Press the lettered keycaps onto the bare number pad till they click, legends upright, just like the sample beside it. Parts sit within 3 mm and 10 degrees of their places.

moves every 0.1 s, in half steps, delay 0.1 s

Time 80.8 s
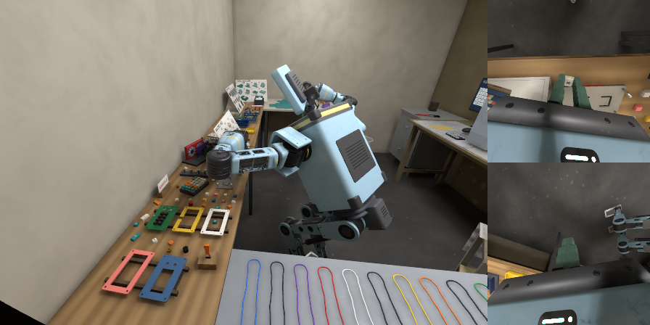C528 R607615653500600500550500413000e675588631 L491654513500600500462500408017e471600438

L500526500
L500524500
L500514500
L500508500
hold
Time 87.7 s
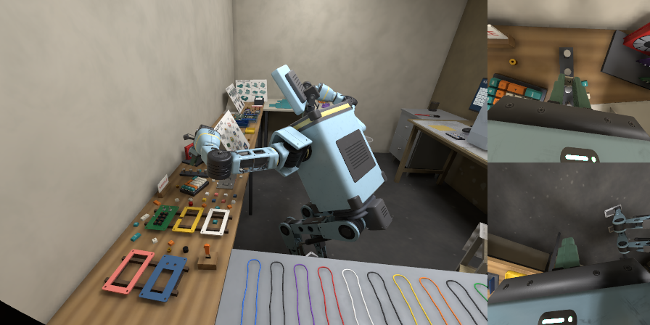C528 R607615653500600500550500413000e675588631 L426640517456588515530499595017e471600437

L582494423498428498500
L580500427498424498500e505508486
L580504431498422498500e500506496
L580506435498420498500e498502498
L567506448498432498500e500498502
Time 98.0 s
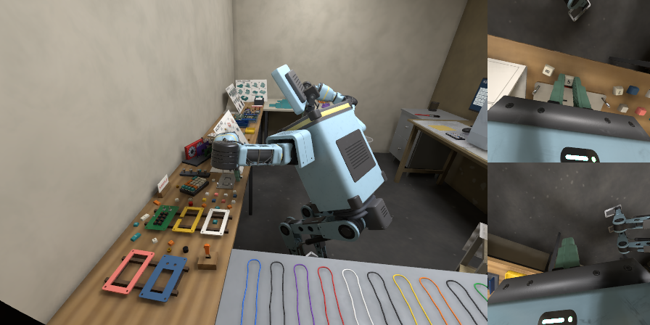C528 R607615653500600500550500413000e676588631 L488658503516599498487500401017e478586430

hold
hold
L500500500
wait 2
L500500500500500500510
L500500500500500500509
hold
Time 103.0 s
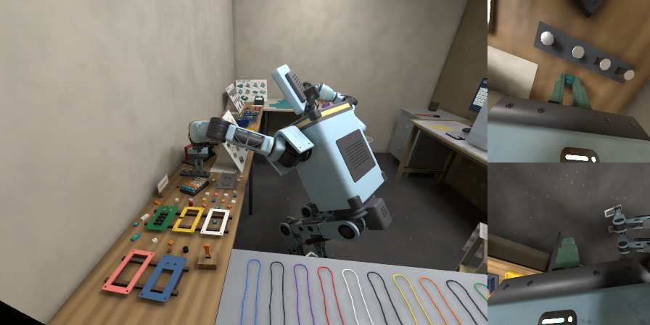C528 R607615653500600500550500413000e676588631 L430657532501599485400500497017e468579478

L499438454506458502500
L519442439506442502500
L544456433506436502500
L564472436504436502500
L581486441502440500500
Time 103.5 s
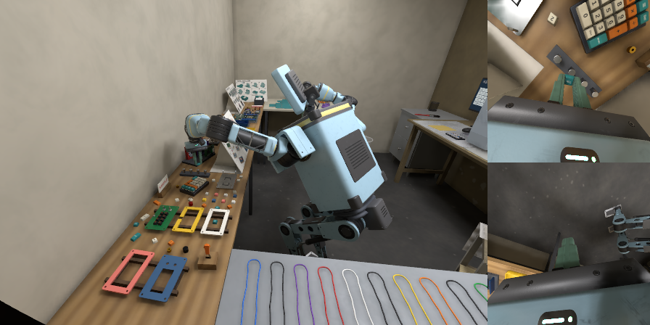C528 R607615653500600500550500413000e676588631 L433641519504600492411499455017e471573460

L591496445500444498500
L597504448498446496500
L600510454498450496500
L602514456496454496500
L602518458496456494500
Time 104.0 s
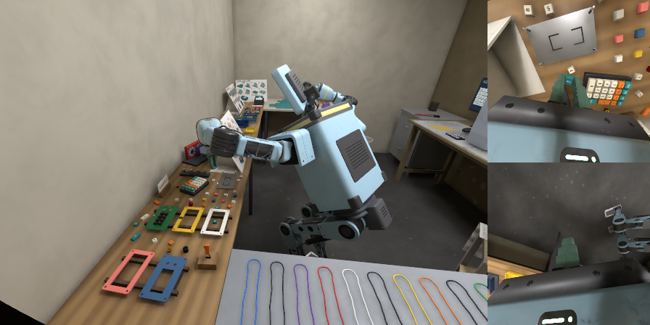C528 R607615653500600500550500413000e676588631 L458641505507600496446500416017e478578434

L588520465498462494500
L573520474498470494500
L565522478498474494500e501638482
L557528479498478494500
L547536479498482494500e517596489
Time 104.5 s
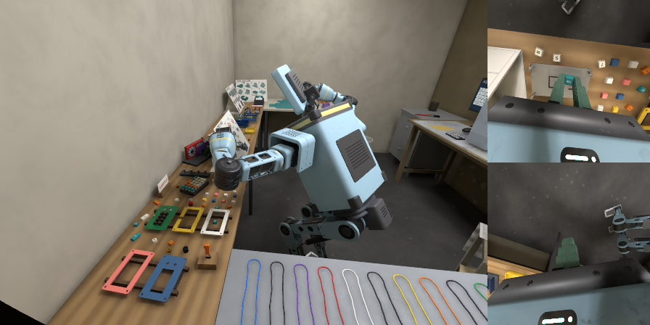C528 R607615653500600500550500413000e676588631 L481646496513599498477501403017e480607422

L529532486498488498500e516540491
L512526493e510514493
L500518500
L498510500
hold
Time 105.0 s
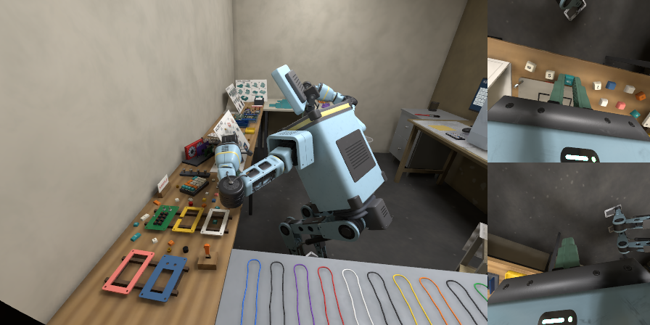C528 R607615653500600500550500413000e676588631 L488654493515599498487500401017e484620420

hold
hold
L500512500e502492498
L500524500e504490496
L500524500
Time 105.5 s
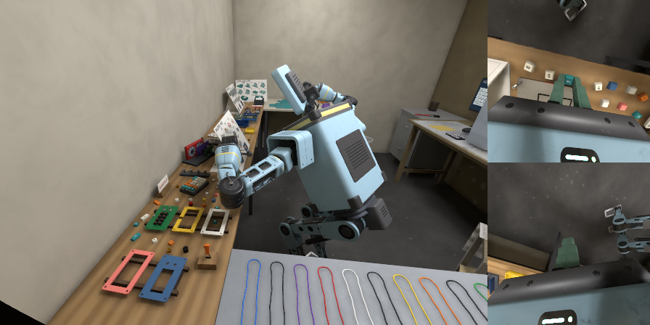C528 R607615653500600500550500413000e676588631 L487655493515599498487500401017e484620420

L500516500500500500500
L500510500
L500504500
hold
hold
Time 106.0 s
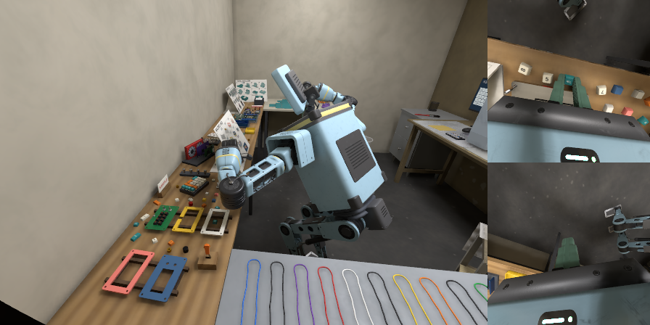C528 R607615653500600500550500413000e676588631 L487659493515599498486500401017e485621419

R487482487500496498500 L500500500500500500510
R470464472502492498500 L500498500500500500509
R445464445504486496500 L500488500
R423478420506480494500 L498474500
R413494411506476492500 L494462504500502500500
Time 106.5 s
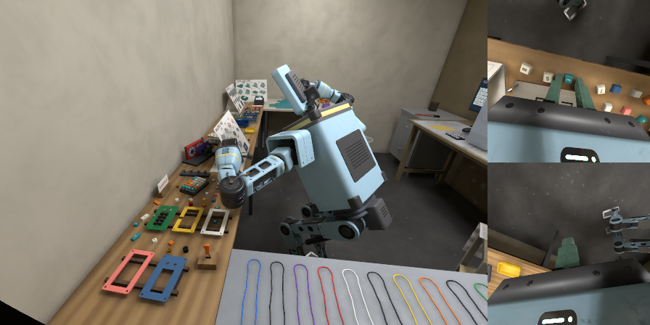C528 R598609644503600502557500418000e670584633 L488657493515599498486500401026e484620419

R415506413506476492500e418462509 L489450511500504502500
R430514426504480494500e428464502 L479426521500510504500
R447518443504486496500e442478501 L470408528502514506500
R466516464502490498500 L464402532502516506500
R479512479500494500500 L462402534502516506500
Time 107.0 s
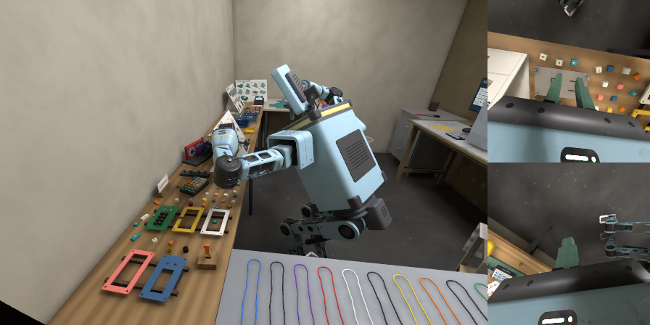C528 R579611624509599508571500429000e649574635 L482638498511599498478500402026e480600423

R489506491 L462402538502516508500
L462404536502518508500e506414540
L460404536502518508500e506428542
R500500500 L460408536504518508500
L464424534504516508500
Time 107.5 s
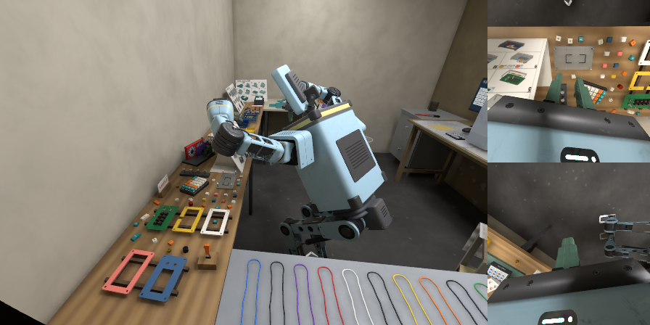C528 R577612622508599508572500430000e646574635 L471611508504600498462500408026e481573434

L472442528502512506500
L479468517500508504500
L487490511500506502500
hold
L498500500
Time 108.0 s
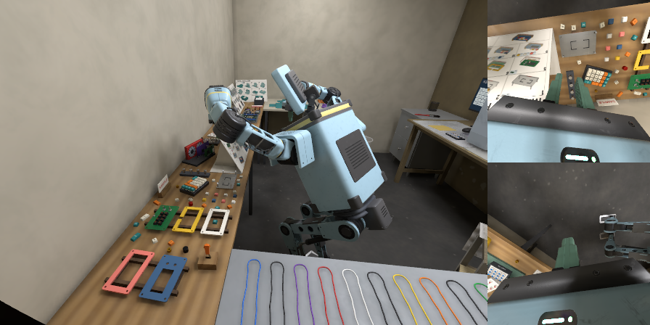C528 R577612622508599508572500430000e646574635 L466600514501600500453500412026e483563441

hold
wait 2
B500498504
B500495511
B500492519
B500488526
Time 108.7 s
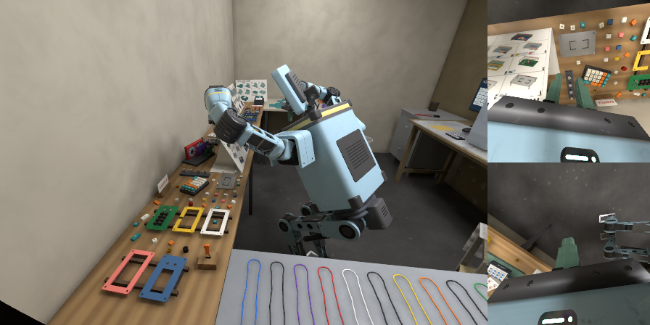C528 R576612622508599508573500431000e645574636 L466600512500600500455500411026e484563440

B501484533
B501481540
B501479547
B501476553
B501473559
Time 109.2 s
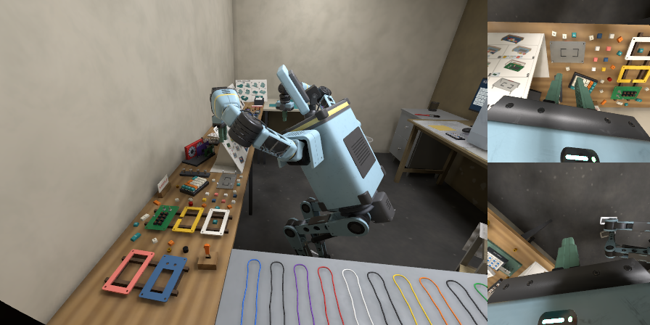C528 R565612623507599509581500442000e632574646 L472600499500600500467500405026e500563430

L500500502 B502471564
B502469568
B502467572
B503466576
B503464578
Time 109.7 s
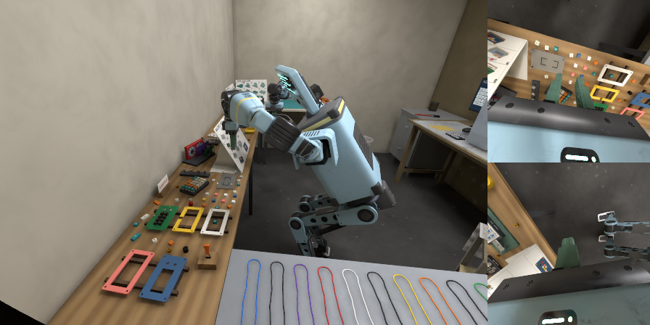C528 R546612621504599511593500464000e605574660 L486600477500600500492500400026e531563417

B503463580
B503463581
B503463582
B503463581
B503464581
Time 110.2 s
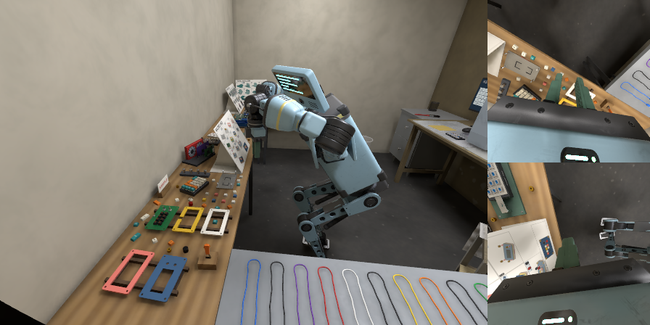C528 R525612612501599512600500495000e568574667 L511600457500600500523500403026e572563413

B503465579
B502466576
B502467573
B502468569
B502470564
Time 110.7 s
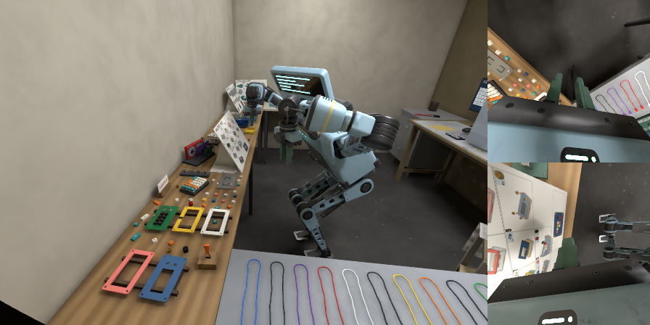C528 R507612597497599511597500524000e532574662 L541600445500600500551500414026e611563421

B502473559
B501476554
B501479548
B501481541
B500484534
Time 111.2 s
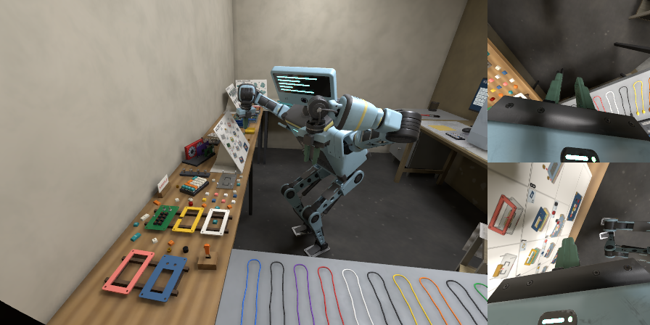C528 R497612583495599511589500545000e507574652 L563600442500600500569500427026e638563435

B500487527
B500491520
B500495513
hold
hold
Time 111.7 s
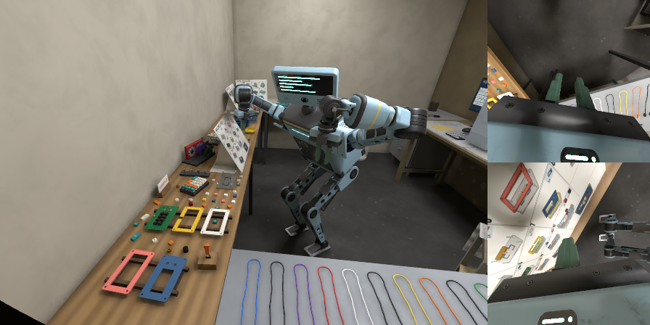C528 R494612576494599510584500554000e498574646 L573600443500600500575500434026e648563442

hold
hold
R499492478500492500526
R499486452500484500500
R499502416500474500500
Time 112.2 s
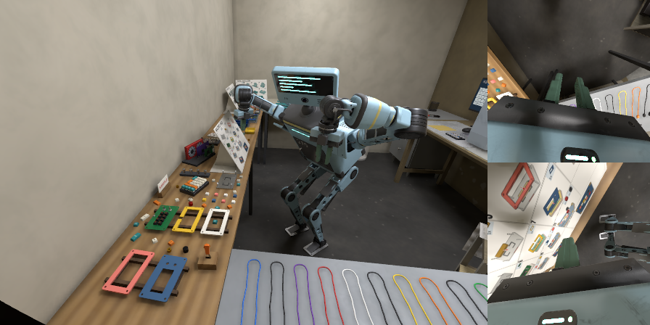C528 R494612575494599510583500556000e497574645 L574600443500600500575500434026e648563442

R498526392498466500500
R497542382498464500500
R497548382498464498500
R497554384498462498500e498518396
R496558388498462498500
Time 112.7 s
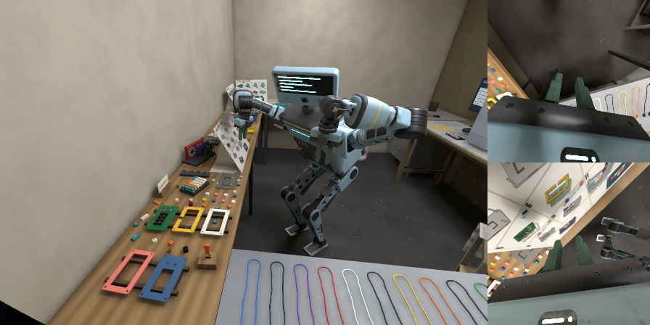C528 R494618546492599507563499578026e494575619 L574600443501600500575500434026e648563442

R492562390496462498500
R490568392496462496500
R486574397496464494500
R482576405496466492500
R482572427496470492500
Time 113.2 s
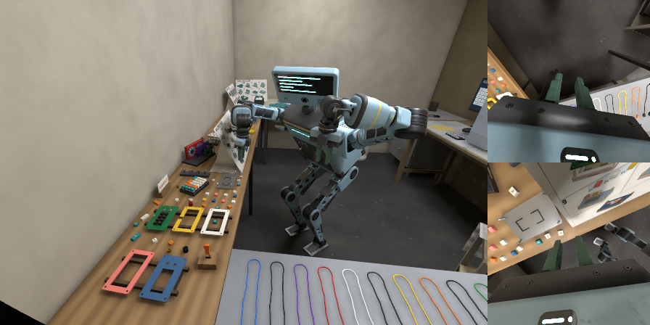C528 R491636516495600503532499595026e496586592 L574600443500600500575500434026e648563442

R483564449496478494500
R488548471498486496500
R493532486
R496518496498498500500
R498508500
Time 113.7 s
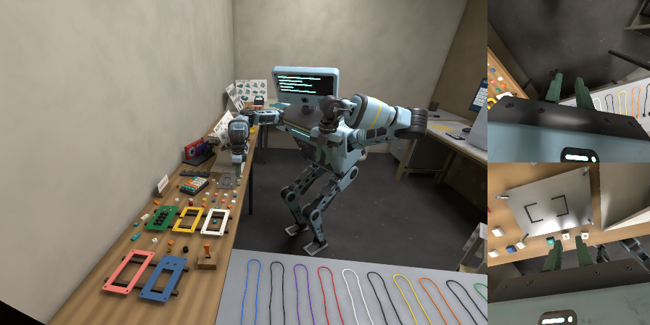C528 R488651504500600501514499599026e500596580 L574600443500600500575500434026e648563442

hold
hold
hold
R500520494500496500500
R500538492502494500500
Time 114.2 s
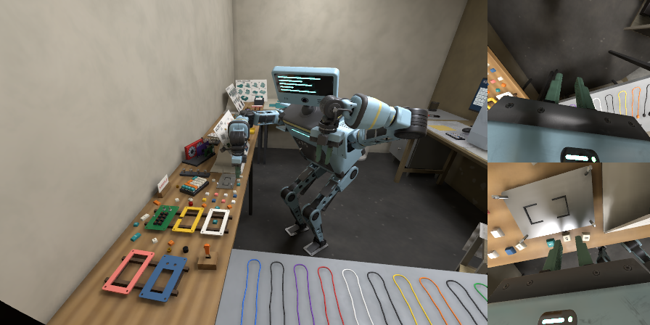C528 R488653503500600500513500599026e500597580 L574600443500600500575500434026e648563442

R500538494502496500500
R498526498
R500518500
R500508500
hold
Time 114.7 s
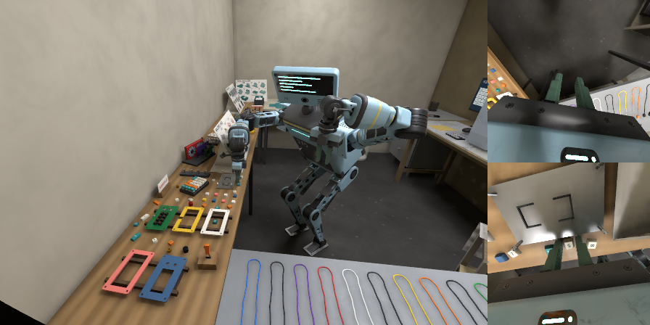C528 R488660502500600500511500599026e500601578 L574600443500600500575500434026e648563442

hold
R500506500500500500474
hold
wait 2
R500498502
R500482502
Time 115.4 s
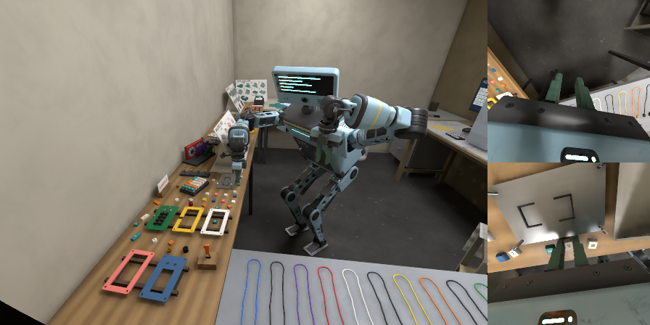C528 R488660502500600500511500599017e500601578 L574600443500600500575500434026e648563442

R498454500
R500428500
R500418508500490500500
R501424520500470500500
R500430532500450500500
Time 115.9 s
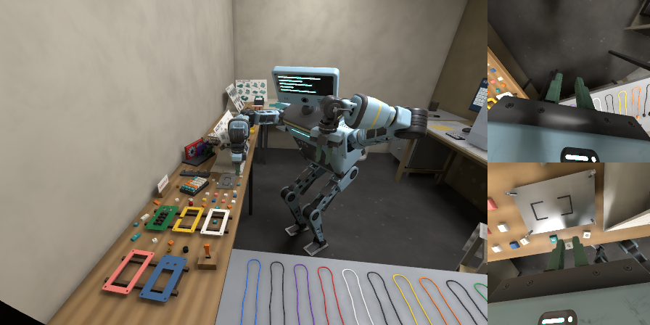C528 R488646503500600500508500600017e501594579 L574600443500600500575500434026e648563442

R501426544502432500500
R503432548502428498500
R502448542500438498500
R500466530500456500500
R499480520502472500500
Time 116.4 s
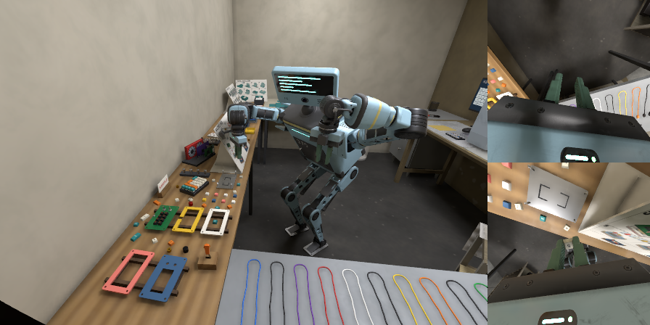C528 R488628514500600500452500588017e497586590 L574600443500600500575500434026e648563442

R501490510502484500500
R500496504500494500500
hold
hold
hold
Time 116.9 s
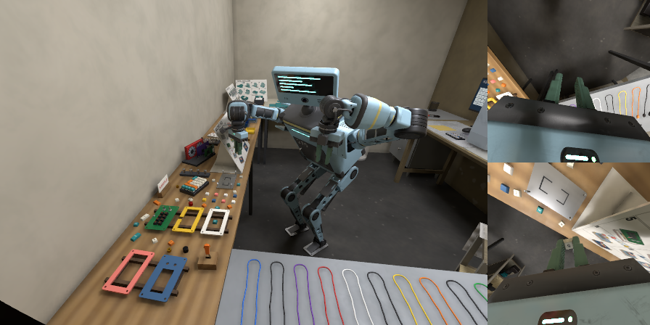C528 R488625517500600500440500580017e496584592 L574600443500600500575500434026e648563442

R497478512500492500500
R492452527500484500500
R483428547500476500500
R474416564500468500500
R468414574500462498500e499460554
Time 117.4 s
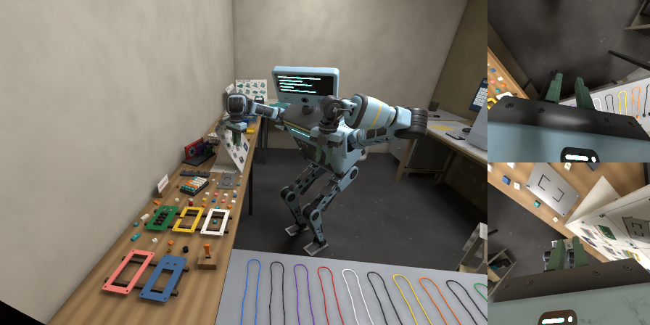C528 R485613525499600500429500570017e496580597 L574600443500600500575500434026e648563442

R466418578500458498500
R461426584500458500500
R457434589500456500500
R455444593500454500500e506470564
R454452597500454500500e510470570
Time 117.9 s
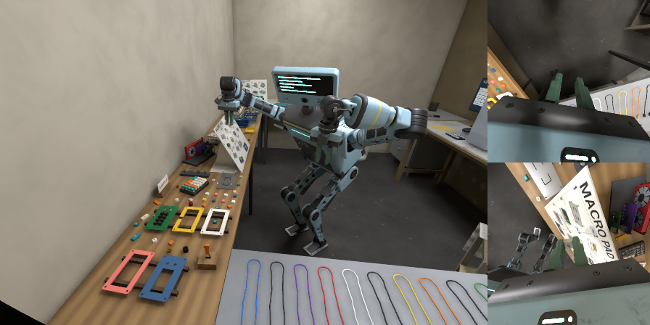C528 R475592548500600499407501536017e495572613 L574600443500600500575500434026e648563442

R452460599500452500500e512474565
R450470599500450500500e514476563
R450478601500448500500e516480563
R450488603500448500500e516488561
R448500603500448500500e511498555
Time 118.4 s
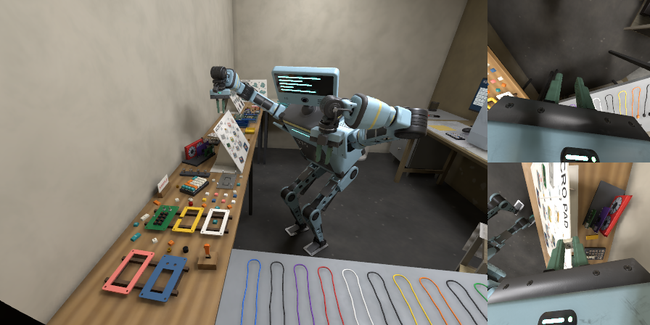C528 R461583575500600498401500489017e499565631 L574600443500600500575500434026e648563442

R448508603500446500500e509504552
R450520601500444500500e505512550
R452530599500446500500e501522546
R456542597502446500500
R457552595502446500500
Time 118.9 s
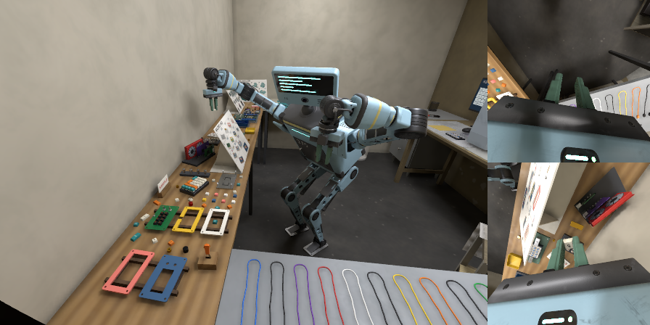C528 R447588604501600498419500442017e501568646 L574600443500600500575500434026e648563442

R461562588502446500500
R465574582502448502500
R468584572500452502500
R474594564500454500500
R481602555500460500500e511542543
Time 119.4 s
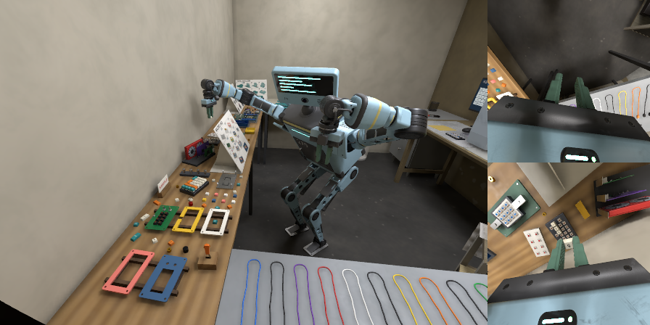C528 R437609626501600499455500410017e501580659 L574600443500600500575500434026e648563442

R489608545500466502500
R492614531500472502500
R495614520500480502500
R499596512500488502500
R500572506
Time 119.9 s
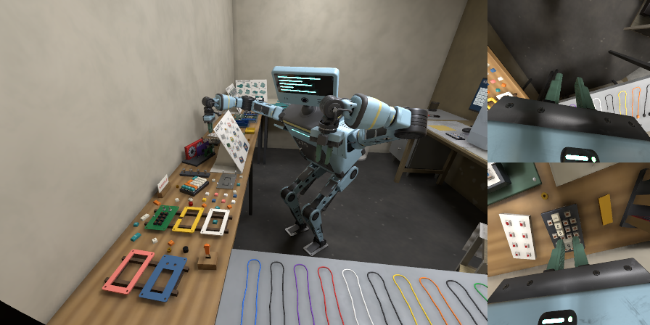C528 R434639636500600500481500402017e503592669 L574600443500600500575500434026e648563442

R500546502
R502528500
R500514500
R500506500
R500502500
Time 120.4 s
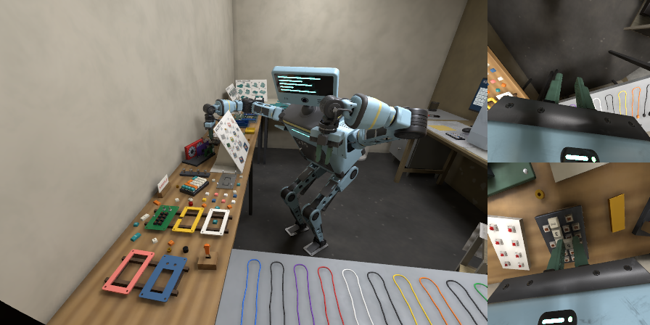C528 R434649636500600500482500402017e503597671 L574600443500600500575500434026e648563442

hold
hold
R500504500500498498500
R500508500
R500510500
hold
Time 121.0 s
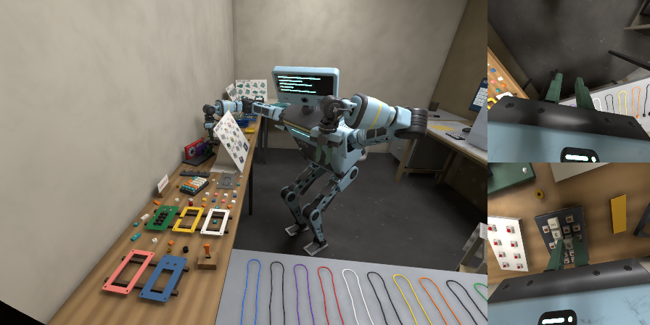C528 R434650636501600500483500402017e503597670 L574600443500600500575500434026e648563442

R502504500
hold
hold
hold
R500500500500500500510
R498500500500500500505
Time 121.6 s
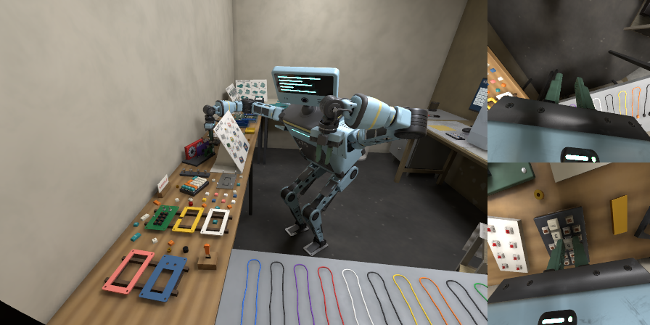C528 R434651636500600500483500402017e503597671 L574600443500600500575500434026e648563442

hold
hold
R500498500
R500492500
R500490500500500502500
hold
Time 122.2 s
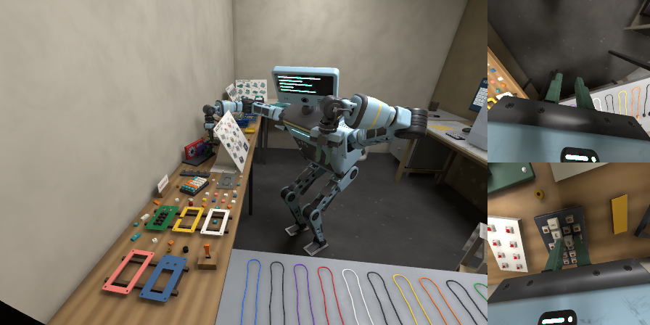C528 R434650636501600500483500402022e503597670 L574600443500600500575500434026e648563442

hold
hold
R500500500500500500478
hold
hold
hold
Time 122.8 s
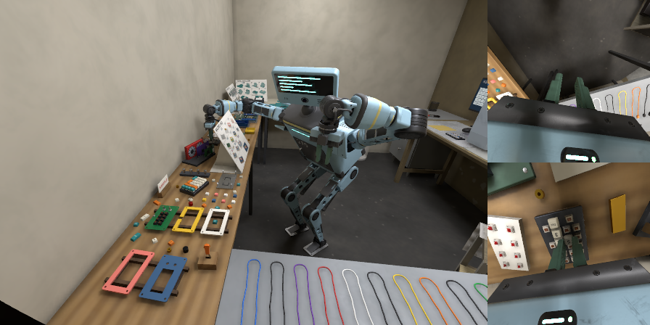C528 R434650636500600500483500402007e503597671 L574600443500600500575500434026e648563442

hold
hold
R500508500
R500518500
R500522500
R500520502
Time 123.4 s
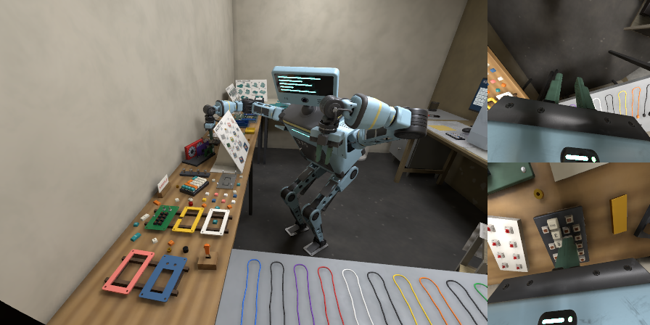C528 R434651636499600500483500402000e503597671 L574600443500600500575500434026e648563442

R500514502
R500502502
R500496500e500492496
R500494500
hold
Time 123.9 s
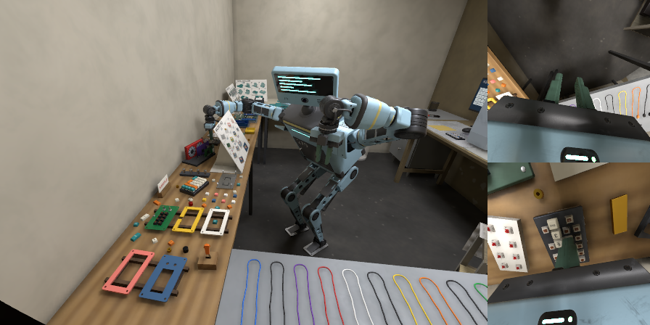C528 R434651636500600500483500402000e503597671 L573600443501600500575500434026e648563442

hold
hold
R500474500500502500526
R500442500500504498500
R502408496500510498500
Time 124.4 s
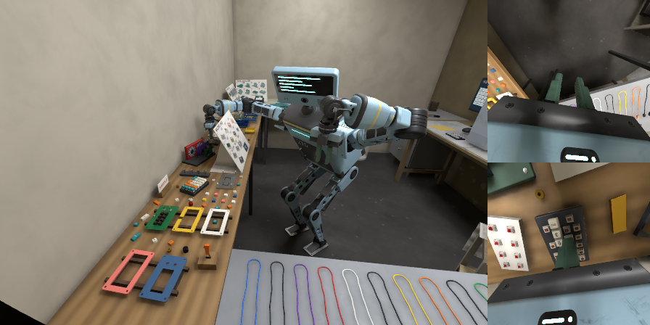C528 R434648636500600500482500402004e504596671 L573600443500600500575500434026e648563442

R506384492500520498500
R511376487500532498500e497452478
R515378481500540498500e499446474
R520384473500548498500
R528392462498554496500
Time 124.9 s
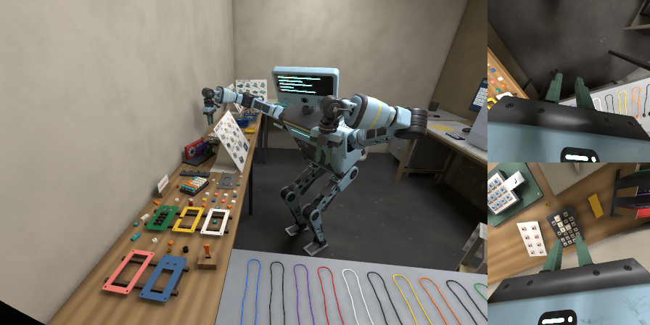C528 R437618634501600499460500408026e503585666 L574600443500600500575500434026e648563442

R535404450498560496500
R539414440498566496500e506450472
R542426429496570496500e511450475
R546440421494570498500e505466480
R549454415494570498500e501480482
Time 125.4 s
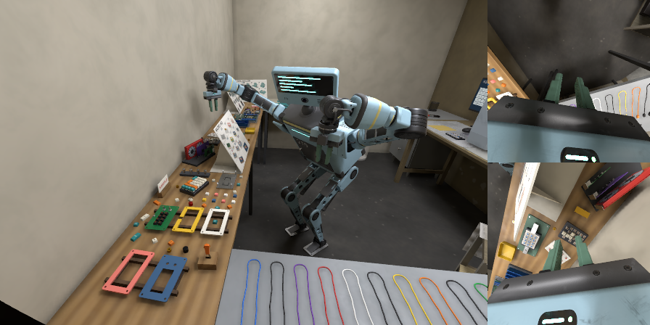C528 R447592619503600495416500446026e504572658 L574600443500600500575500434026e648563442

R553464411494570496500e499482480
R553476407494570498500e499486482
R552488403494568500500e497488480
R550502401494568500500e490496473
R550510399494566500500e484504465
